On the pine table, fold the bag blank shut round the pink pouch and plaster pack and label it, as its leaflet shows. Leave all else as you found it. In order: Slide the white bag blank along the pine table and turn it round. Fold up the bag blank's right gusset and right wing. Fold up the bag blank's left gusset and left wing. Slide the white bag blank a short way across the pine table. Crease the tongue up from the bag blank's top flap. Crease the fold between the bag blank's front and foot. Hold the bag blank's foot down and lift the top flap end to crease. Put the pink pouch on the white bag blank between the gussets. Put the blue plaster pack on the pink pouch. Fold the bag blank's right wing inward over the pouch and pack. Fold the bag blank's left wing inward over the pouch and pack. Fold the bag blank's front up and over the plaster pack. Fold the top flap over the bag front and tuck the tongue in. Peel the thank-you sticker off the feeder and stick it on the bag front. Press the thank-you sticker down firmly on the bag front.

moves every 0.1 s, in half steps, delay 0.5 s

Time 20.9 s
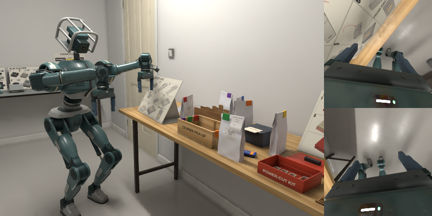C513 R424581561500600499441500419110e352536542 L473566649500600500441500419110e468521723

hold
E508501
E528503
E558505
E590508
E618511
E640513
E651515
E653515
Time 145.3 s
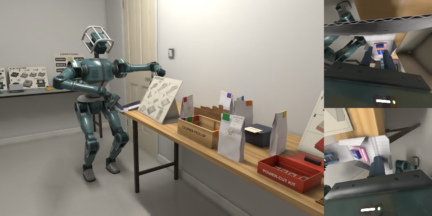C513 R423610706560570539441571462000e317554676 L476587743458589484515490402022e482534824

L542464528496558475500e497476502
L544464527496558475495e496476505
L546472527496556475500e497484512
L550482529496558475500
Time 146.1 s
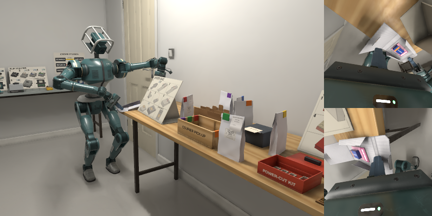C513 R423610706560570539441571462000e317554676 L495571754486599501437492423000e482526825

L500554497499506496500
L496538495
L495520496
L498508497
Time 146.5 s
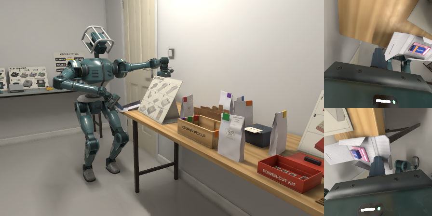C513 R423610706560570539441571462000e317554676 L504577760498600500417499444000e481529831

hold
hold
hold
hold
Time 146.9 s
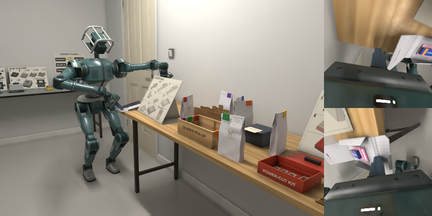C513 R423610706560570539441571462000e317554676 L504586760500600500416500446000e481532832

hold
L502502499
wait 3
L484488489
L469474479500500503500
L458462472496502508500
L454458470491500515515
L457464470486500521500e499488496
L461474472484500525527
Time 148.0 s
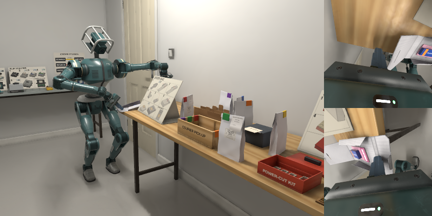C513 R423610706560570539441571462000e317554676 L502585759500600500416500446000e482531831

L468486479484500525500
L475494484487500523523
L478502484489500519500
L477510483489500516520
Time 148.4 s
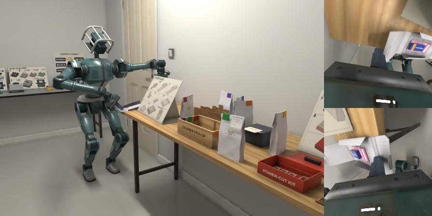C513 R423610706560570539441571462000e317554676 L493576753490599493416488447012e482529829

L477520483491500515500
L475530481491500515521
L475534481490500513500
L475536484491500515521
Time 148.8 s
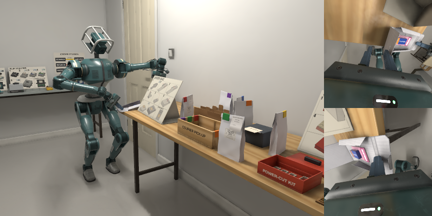C513 R423610706560570539441571462000e317554676 L487574749475596484420471448043e482530830

L474538482491500515500
L473540481491500515521
L471542479491500515500
L471546479491500515500
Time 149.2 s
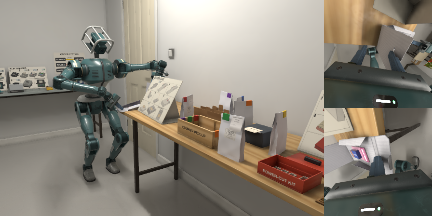C513 R423610706560570539441571462000e317554676 L481580745464590477424457451074e482534831

L466548476491502515500
L460546475491502515500
L459542473495500509500e501516484
L462532474e501508482
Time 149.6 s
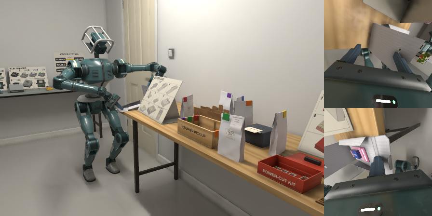C513 R423610706560570539441571462000e318554676 L475586742455584471429446454103e482538830

L462518474502500496500e501500479
L466510476505500491500e502494476
L468500479507500489500e502486473
L473496481509500488500
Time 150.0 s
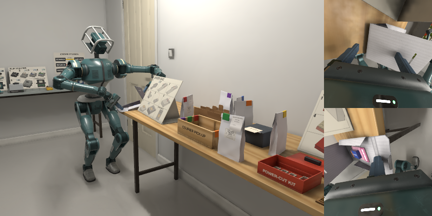C513 R423610706560570539441571462000e317554676 L466598736446577466435436459104e482543828

L477500483514500479500
L479508486520500470500
L480514487523500464500
L485518491525500463500
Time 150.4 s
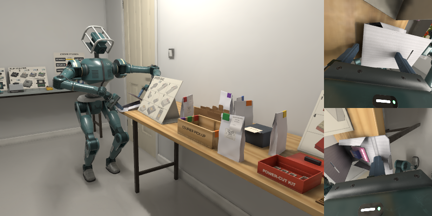C513 R423610706560570539441571462000e318554676 L459600731449580468433439457104e482542822

L492522493525500463500
L494522495525500463500
L495518496521500468500
L499514498514500476500
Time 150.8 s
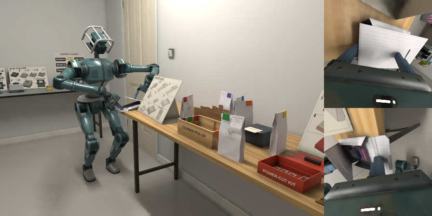C513 R423610706560570539441571462000e318554676 L454600728465591478423458451104e482537812

L502508499507500487500
L502504499
hold
hold
